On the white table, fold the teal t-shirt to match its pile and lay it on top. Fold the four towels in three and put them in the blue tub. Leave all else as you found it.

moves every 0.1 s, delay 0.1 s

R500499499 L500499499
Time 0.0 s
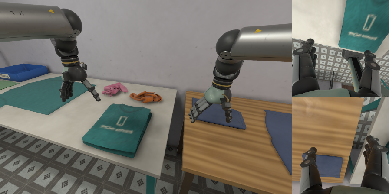C530 R572581353501600500401501513126t500425645i523574647m500574647r477574647e599500283 L431566372500600501599501487126t500576645i523426647m500426647r477426647e415496298 E507530

E510500
E533500
E566500
E598500
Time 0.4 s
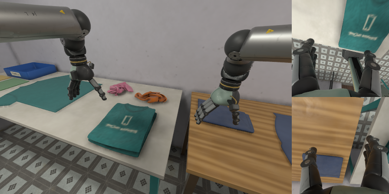C530 R586581344501600500403501525126t500425645i523574647m500574647r477574647e604500271 L449566380500600501597501475126t500576645i523426647m500426647r477426647e424496308 E514530

E620501
E627501
L500499498 E617501
E591500
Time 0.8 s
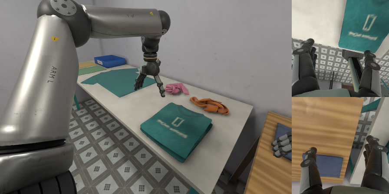C530 R631581288501600500428501570126t500425645i523574647m500574647r477574647e610500216 L529566387500600501572500430126t500576645i523426647m500426647r477426647e472496337 E544530

E556500
hold
hold
hold
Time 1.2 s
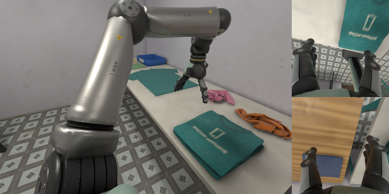C530 R639581263501600500443501582126t500425645i523574647m500574647r477574647e605500195 L558566379500600501557500418126t500576645i523426647m500426647r477426647e492496341 E555530

hold
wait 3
B500502500
B501506499
B501510499
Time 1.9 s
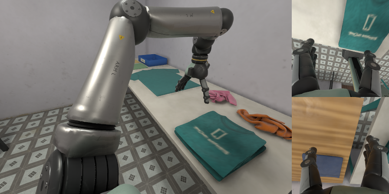C530 R639581262501600500443501582126t500425645i523574647m500574647r477574647e604500196 L559565379500600501557501418126t500576645i523426647m500426647r477426647e492496342 E555530

B502515499
B503519499
B503523498
L499500500 B503527497
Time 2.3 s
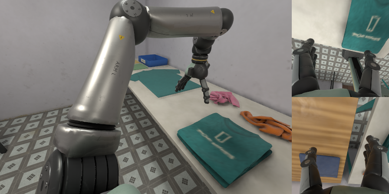C530 R639581262501600500443501582126t500425645i523574647m500574647r477574647e604500195 L559566379500600501557501418126t500576645i523426647m500426647r477426647e492496341 E555530

B504530497
B505534497
B505538497
B505541496
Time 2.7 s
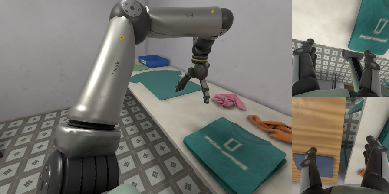C530 R639581262501600500443501582126t500425645i523574647m500574647r477574647e605500195 L559566379500600501557501418126t500576645i523426647m500426647r477426647e492496341 E555530

B506545496
B506549495
B507552495
B507555495
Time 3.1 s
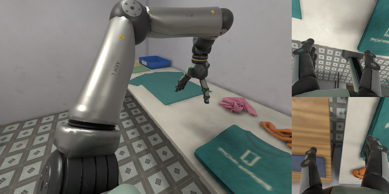C530 R639581262501600500443501582126t500425645i523574647m500574647r477574647e605500195 L559566379500600501557501418126t500576645i523426647m500426647r477426647e493496341 E555530

B508558495
B508560494
B508562494
B508564494
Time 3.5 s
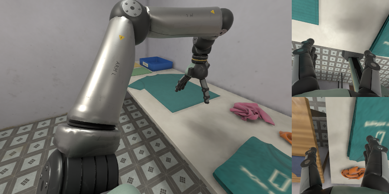C530 R639581262501600500443501582126t500425645i523574647m500574647r477574647e605500195 L559566379500600501557501418126t500576645i523426647m500426647r477426647e492496341 E555530

B509566494
B509569494
B509570494
B509571494
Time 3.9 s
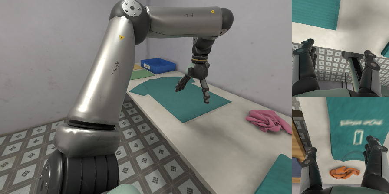C530 R639581262501600500443501582126t500425645i523574647m500574647r477574647e605500195 L559566379500600501557501418126t500576645i523426647m500426647r477426647e493496341 E555530

B510572493
B510574493
B510575493
B510574494
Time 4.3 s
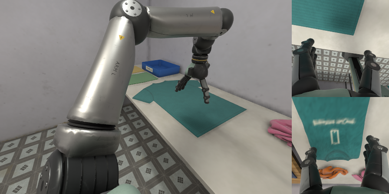C530 R639581262501600500443501582126t500425645i523574647m500574647r477574647e605500195 L559566379500600501557500418126t500576645i523426647m500426647r477426647e493496341 E555530

B510575493
B510575493
B510575493
B510574493
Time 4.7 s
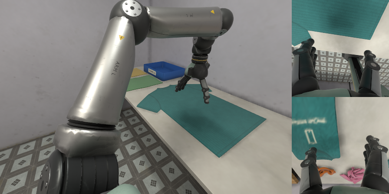C530 R639581262501600500443501582126t500425645i523574647m500574647r477574647e605500195 L559566379500600501557501418126t500576645i523426647m500426647r477426647e493496341 E555530

B509573493
B509572494
B509571494
B509569494
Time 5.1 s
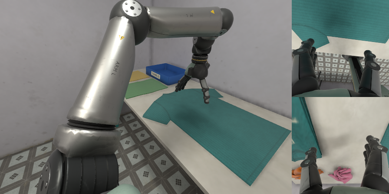C530 R639581262501600500443501582126t500425645i523574647m500574647r477574647e605500195 L559566379501600501557500418126t500576645i523426647m500426647r477426647e493496341 E555530

B509568493
B509566494
B509563494
B508561494
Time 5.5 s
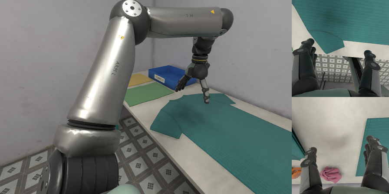C530 R640581262501600499443501582126t500425645i523574647m500574647r477574647e605500195 L559566379501600501557500418126t500576645i523426647m500426647r477426647e493496341 E555530

R500500497 B508559494
B508556495
B507553496
B506550496
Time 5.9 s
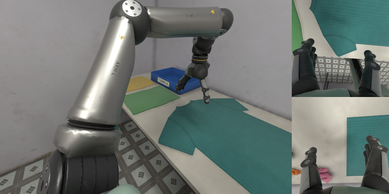C530 R639581262501600500443501582126t500425645i523574647m500574647r477574647e605500195 L559566379501600501557500418126t500576645i523426647m500426647r477426647e493496341 E555530

B506547496
B506543496
B505540496
B504536496
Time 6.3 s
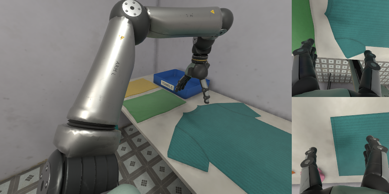C530 R639581262501600500443501582126t500425645i523574647m500574647r477574647e605500195 L559566379501600501557500418126t500576645i523426647m500426647r477426647e493496341 E555530

B504533497
B504529498
B503524498
B503520498
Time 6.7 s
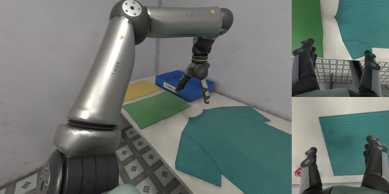C530 R639581262501600499443501582126t500425645i523574647m500574647r477574647e605500194 L559566379501600501557500418126t500576645i523426647m500426647r477426647e493496341 E555530

B502516498
B502512499
B501508499
B500504499
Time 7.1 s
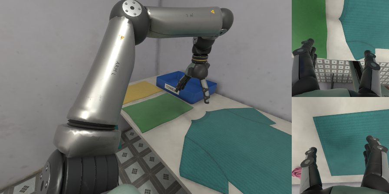C530 R639581262501600500443501582126t500425645i523574647m500574647r477574647e605500195 L559566379501600501557500418126t500576645i523426647m500426647r477426647e493496341 E555530

hold
hold
hold
hold
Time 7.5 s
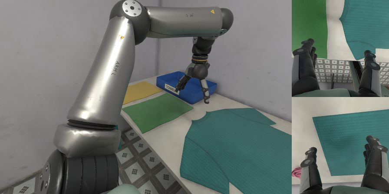C530 R639581262501600500443501582126t500425645i523574647m500574647r477574647e605500195 L559566379500600501557501418126t500576645i523426647m500426647r477426647e492496341 E555530

hold
E496501
E478505
E448511
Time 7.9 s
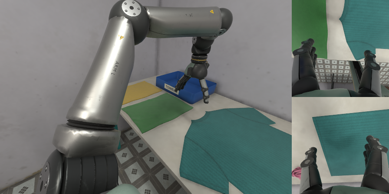C530 R639581266501600500441501581126t500425645i523574647m500574647r477574647e606500198 L555566380500600501559500419126t500576645i523426647m500426647r477426647e490496341 E554530

E415518
E386525
E369529
E366529
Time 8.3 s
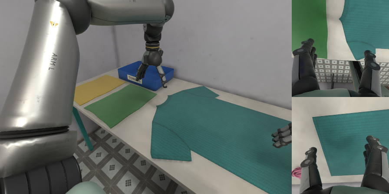C535 R612579320501600500413501549126t500425645i523574647m500574647r477574647e611498245 L488564389500600501587500451126t500576645i523426647m500426647r477426647e445494326 E529536

E378526
E403521
E438514
hold
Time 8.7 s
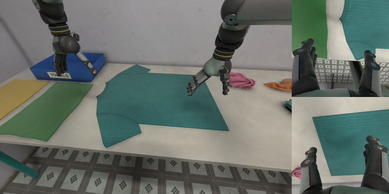C541 R562577361501600500400501505126t500425645i523574647m500574647r477574647e594497292 L420562367500600501600500495126t500576645i523426647m500426647r477426647e410493292 E502541

hold
hold
hold
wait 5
Re500498503 Le498498503
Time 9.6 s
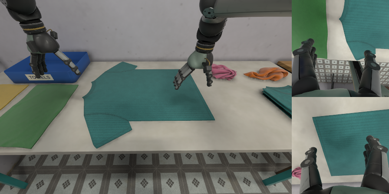C542 R556577363501600500400501501126t500425645i523574647m500574647r477574647e591496296 L414562364500600501600500499126t500576645i523426647m500426647r477426647e407493288 E500542

Re501496504 Le496496503
R500500499e502496505 L500500499e495495503
Re502496505 Le495495503
Re502494505 L501500499e495493503
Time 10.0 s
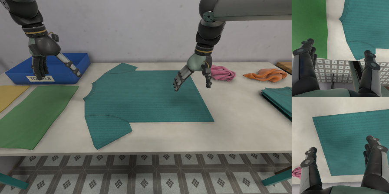C542 R556581363501600500400501501126t500425645i523574647m500574647r477574647e593498298 L414566364500600501600501499126t500576645i523426647m500426647r477426647e405494288 E500542

R501500498e503493506 Le494493503
R501500498e503492506 Le493492504
Re502492507 Le493491504
Re502491507 Le493490504
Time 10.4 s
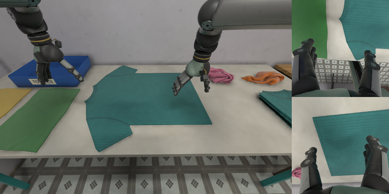C542 R556588363501600500400501501126t500425645i523574647m500574647r477574647e595501299 L414573364500600501600500499126t500576645i523426647m500426647r477426647e401496289 E500542

Re502490507 Le493490505
Re502491508 Le493490505
Re502491508 L500500498e494490505
Re501491508 Le495489505
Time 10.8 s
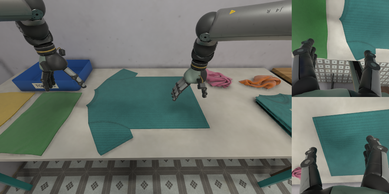C542 R556596363501600500400501501126t500425645i523574647m500574647r477574647e596505302 L414581364500600501600500499126t500576645i523426647m500426647r477426647e398500289 E500542

Re501491507 Le495490505
Re501491507 Le496490506
Re500491507 Le496490506
Re500491507 Le497490506
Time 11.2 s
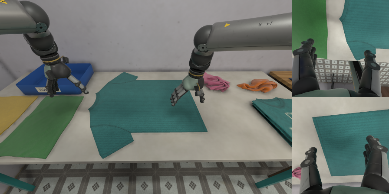C542 R556605363501600500400501501126t500425645i523574647m500574647r477574647e597509304 L414590364500600501600500499126t500576645i523426647m500426647r477426647e395504291 E500542

Re500491507 Le497490506
Re499491507 L501499498e498490507
Re499492507 Le498490506
Re499492507 Le498490506
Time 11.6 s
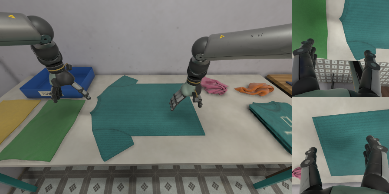C542 R556614363501600500400501501126t500425645i523574647m500574647r477574647e598513306 L414599363500600501600500499126t500576645i523426647m500426647r477426647e393508292 E500542

Re499492507 L500498499e499490507
Re498491507 Le499490507
Re498493506 Le500491507
R500498499e498495505 Le501494506
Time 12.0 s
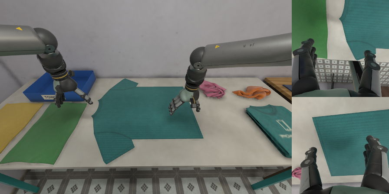C542 R556623363501600500400501501126t500425645i523574647m500574647r477574647e598518309 L414607364500600501600500499126t500576645i523426647m500426647r477426647e392512294 E500542

Re498497504 Le501496505
Re498497503 Le501497504
L501498498
Re498500503 Le502499504
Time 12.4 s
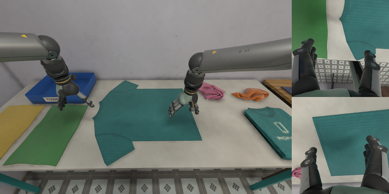C542 R556626363501600500400501501126t500425645i523574647m500574647r477574647e598520309 L414611363500600501600500499126t500576645i523426647m500426647r477426647e391514294 E500542

hold
hold
hold
hold
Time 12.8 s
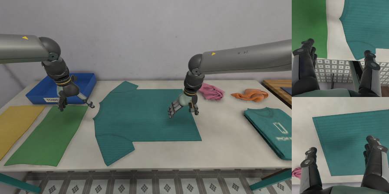C542 R556627363501600500400501501126t500425645i523574647m500574647r477574647e598521310 L414612363500600501600500499126t500576645i523426647m500426647r477426647e391515295 E500542

R502499497t500501500 L503499496500493500500t500499500e499506503
R504500496t500504502i500498501m500498501r500498501e504506500 L506499494500485500500t500495502i500503501m500503501r500503501e495511503
R504500496t500501500i500499500m500499500r500499500e506508500 L508500492500483500500t500499500i500502500m500502500r500502500e495510502
R505500495t500504500i500496500m500496500r500496500e506507500 L508500492500483500500t500496500i500505500m500505500r500505500
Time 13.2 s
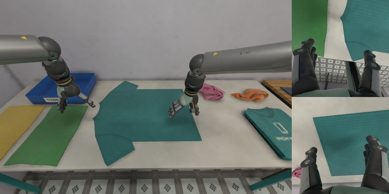C542 R557627362501600501400501501126t500427646i523573647m500573647r477573647e600522309 L416612362500600501599500517126t500573646i523428647m500428647r477428647e389518294 E500542

R505500495t500505502i500497501m500497501r500497501e506508500 L509500491500483500500t500494502i500503501m500503501r500503501
R506501495t500499499i500500499m500500499r500500499e506508500 L510500491500482500500t500500499i500500499m500500499r500500499
R505501495t500501499i500498499m500498499r500498499e506508500 L510501490500482500500t500499499i500502499m500502499r500502499
R506501495t500501500i500499500m500499500r500499500e506508500 L510501489499483500500t500498500i500502500m500502500r500502500
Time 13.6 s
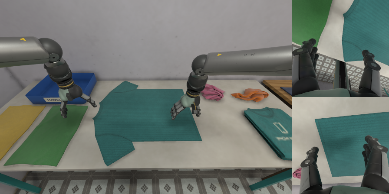C542 R559628360501600501400501501123t500429646i523570647m500570647r477570647e604525308 L420613358500600501591500543123t500571646i523430647m500430647r477430647e387519294 E500542

R506502495t500512503i500494502m500494502r500494502 L510501489499483500500t500488503i500507502m500507502r500507502
R506502494t500500499i500498500m500498500r500498500 L511501489500483500500t500499499i500502500m500502500r500502500
R506501494t500502498i500497499m500497499r500497499 L512502488500483500500t500498499i500503500m500503500r500503500
R507501494t500499498i500499499m500499499r500499499 L512502488500483500500t500499500
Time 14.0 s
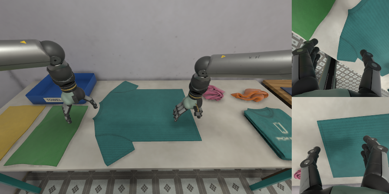C542 R562629358501600500400501501115t500433646i523566647m500566647r477566647e607526307 L425614353500600500576500565113t500566646i523435647m500435647r477435647e386520293 E500542

R507502494t500501498i500497499m500497499r500497499 L512503488500483500500t500503499i500499499m500499499r500499499
R507503494t500503500i500496500m500496500r500496500 L513503488500483500500t500499499i500502499m500502499r500502499
R507503494t500504500 L513503487500483500500t500497499i500503500m500503500r500503500
R507503493t500505501 L513504487500483500500t500494501
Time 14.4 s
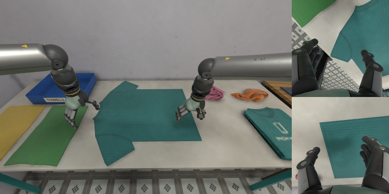C542 R565631356501600500400501501109t500435645i523562647m500562647r477562647e609527305 L430616349500600500557500582111t500566645i523437647m500437647r477437647e385522293 E500542

R506503493t500499500 L513504487500483500500t500500499i500501500m500501500r500501500
R506503494t500502500i500496500m500496500r500496500 L513504487500483500500t500498500i500504500m500504500r500504500
R507504494t500503500e508507497 L513505486500483500500t500498499
R507504494i500495500m500495500r500495500 L513506486500483500500t500497500i500504500m500504500r500504500
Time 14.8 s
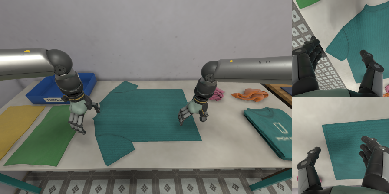C542 R568633354501600501400501501104t500437645i523559647m500559647r477559647e613529304 L436618343500600500534500594105t500563645i523440647m500440647r477440647e385524294 E500542

R507505494t500504500 L513506487500483500500t500497500i500503500m500503500r500503500e505501505
R507505494i500497500m500497500r500497500 L513507486500483500500t500497500i500504500m500504500r500504500
R506505494t500503500 L512507486500483500500t500497500
R506505494t500503500i500497500m500497500r500497500 L512507486500483500500t500496500i500504500m500504500r500504500
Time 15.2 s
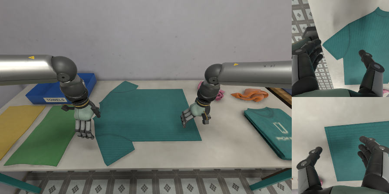C542 R570635352501600500400501501097t500441645i523556647m500556647r477556647e615531302 L441622338500600501508500600098t500560645i523444647m500444647r477444647e385525295 E500542

R506506494t500503499 L512508487500483500500
R506507495t500503499i500496500m500496500r500496500 L512509487500484500500t500496500i500503500m500503500r500503500
R505507495t500503500 L512509487500483500500
R505507495i500498500m500498500r500498500 L512509487500483500500t500497500i500503500m500503500r500503500
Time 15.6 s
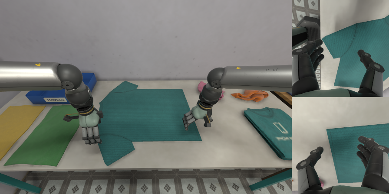C542 R573638350501600500400501501090t500444645i523553647m500553647r477553647e617532301 L447626332499600501482499598091t500556645i523447647m500447647r477447647e387528298 E500542

R505507495t500511500i500494500m500494500r500494500e506509498 L511511487500483500500t500497500
R504507495t500501500i500497500m500497500r500497500e503509500 L510511488500483500500t500497500i500504500m500504500r500504500
R503507496t500503500i500497500m500497500r500497500 L510511489500483500500t500496500
R503507497t500501500i500498500m500498500r500498500 L509512490500483500500t500496500i500504500m500504500r500504500
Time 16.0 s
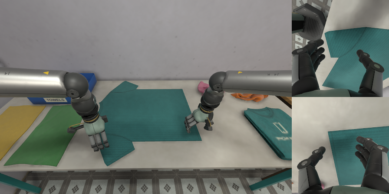C542 R575642348501600500400501500083t500449645i523549647m500549647r477549647e619535300 L451631327499600500457499590085t500553645i523450647m500450647r477450647e389531301 E500542

R503508497500500501500t500511500i500493500m500493500r500493500 L508513489500483500500t500496500
R503508496t500501500i500497500m500497500r500497500e503510500 L508513490500483500500i500503500m500503500r500503500e506506507
R503507496t500503500 L508513491500483500500t500497500e507507508
R502507497t500501500i500498500m500498500r500498500 L507513492500483500500t500496500i500503500m500503500r500503500e504509507
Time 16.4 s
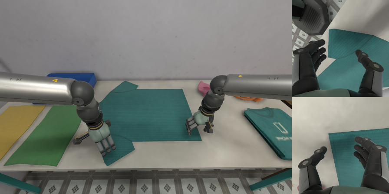C542 R576645347500600500400500501074t500453645i523545647m500545647r477545647e621538300 L455637324499600500435500576079t500550645i523453647m500453647r477453647e391534304 E500542

R502508498t500498500i500499500m500499500r500499500 L505514492500483500500t500496500e505510507
R502508498t500502500i500497500m500497500r500497500 L504514493500483500500t500496500i500504500m500504500r500504500e504509506
R501506498i500498500m500498500r500498500 L504514494501483500500t500497500
R500506498t500509499i500495500m500495500r500495500 L504513495501483500500t500497500i500504500m500504500r500504500
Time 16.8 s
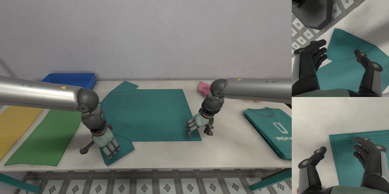C542 R577649347500600500400500500072t500453645i523543647m500543647r477543647e621540300 L457643321499600500418499557072t500546645i523457647m500457647r477457647e394538307 E500542

R500506498t500502500i500498500m500498500r500498500 L503512495500483500500t500497500
R500506498t500504500i500497500m500497500r500497500e501510501 L503513496500483500500t500496500i500503500m500503500r500503500
R500506498t500503500i500497500m500497500r500497500 L502513497500483500500t500498500
R501506499t500509499i500495500m500495500r500495500 L501511498500483500500t500492499i500505500m500505500r500505500
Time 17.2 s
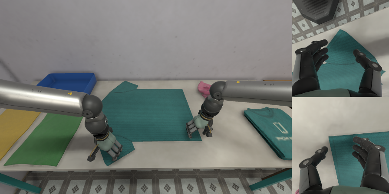C542 R577652346500600500400500500064t500458645i523540647m500540647r477540647e622543300 L459649319499600500406499534066t500543645i523460647m500460647r477460647e395543309 E500542

R501505499t500502500i500498500m500498500r500498500 L500510498501483500500t500499500i500501500m500501500r500501500
R500504499t500504500i500498500m500498500r500498500 L500510497501484500500t500496500i500504500m500504500r500503500
R499504499t500509498i500494499m500494499r500494499 L500509498500483500500t500497500i500502500m500502500r500502500
R499504499t500502500i500499500m500499500r500499500 L500508499500484500500t500490499i500505500m500505500r500505500e502506502
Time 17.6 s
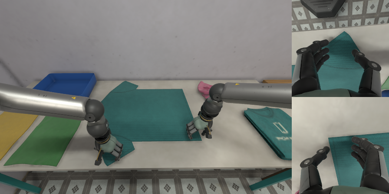C542 R577654346500600500400500500055t500463645i523537647m500537647r477537647e621544300 L459654319499600500400499508059t500540645i523463647m500463647r477463647e395547310 E500542

R500502499t500499500 L500505500500490500500t500498500i500501500m500501500r500501500e500503501
R500500499500499500500 L500501499
Ri500501500m500501500r500501500 Lr500499500
hold
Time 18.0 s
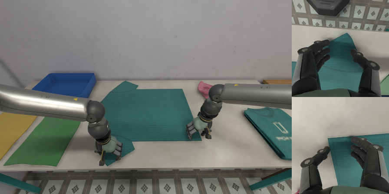C542 R577655346500600500400500500055t500463645i523536647m500536647r477536647e621545300 L459655319499600500400499499055t500537645i523464647m500464647r477464647e395548310 E500542

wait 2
R500498499
R500498498 L499499499
hold
L500499498
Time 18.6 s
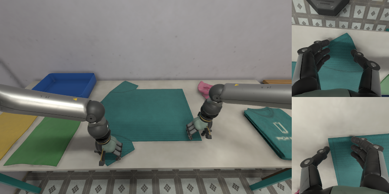C542 R577655346500600500400500500056t500462645i523536646m500536646r477536646e622545300 L459655319499600500400499500055t500537645i523464647m500464647r477464647e395548310 E500542

hold
hold
R499501499 L499502499
R499504499 L499504499
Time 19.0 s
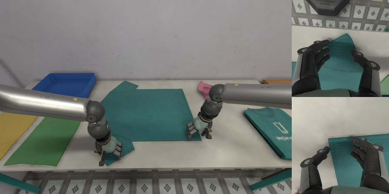C542 R577655346500600500400500500056t500462645i523536646m500536646r477536646e621545300 L459655319499600500400499500055t500537645i523464647m500464647r477464647e395548310 E500542

R499506500 L500506499
R499507500 L500508499
R499508500 L500508499
R499508500 L500507499
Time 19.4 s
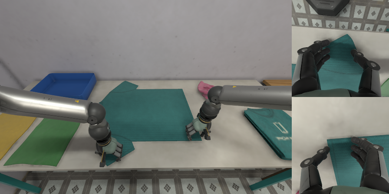C542 R577658346500600500400500500056t500462645i523536646m500536646r477536646e621547301 L459658319499600500400499500055t500537645i523464647m500464647r477464647e396550310 E500542

R499506500 L499507499
R499504499 L499506499
R499502499
hold
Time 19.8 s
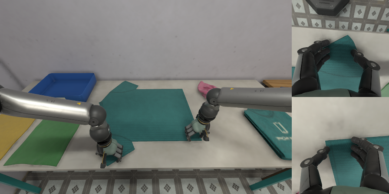C542 R577661347500600500400500500056t500462645i523536646m500536646r477536646e620548302 L459661319499600500400499500055t500537645i523464647m500464647r477464647e396552311 E500542

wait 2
R500502498 L500502499
R500504498 L500504499
R500503499
hold
